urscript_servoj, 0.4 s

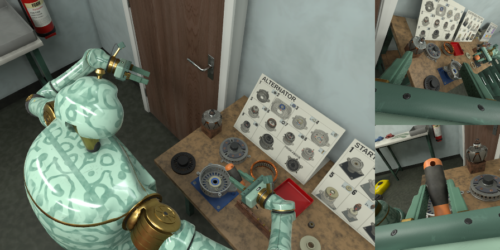R joints 52 59 -78 89 -40 66 -127, 417 -182 207, -1 97 -24, 100 1 0, 32. L joints -17 56 32 124 -94 68 -29, 399 328 355, 61 -69 -40, -54 -73 43, 83. Torso joints 461. Base. Camera -71 -521 1283, 38 47 -80, 76 -65 -3
servoj([0.9156, 1.0369, -1.3617, 1.5454, -0.6977, 1.1590, -2.2168]) # right
rq_move(180) # right
servoj([-0.2960, 0.9785, 0.5594, 2.1666, -1.6426, 1.1869, -0.4993]) # left
rq_move(63) # left
set_torso([0.461])
set_base([0.000, 0.000, 0.0000])

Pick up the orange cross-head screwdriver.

servoj([0.9114, 1.0379, -1.3578, 1.5552, -0.6917, 1.1530, -2.2138]) # right
rq_move(255) # right
servoj([0.0506, 1.0888, 0.0520, 2.2592, -1.8091, 1.1043, -0.0105]) # left
rq_move(90) # left
set_torso([0.463])
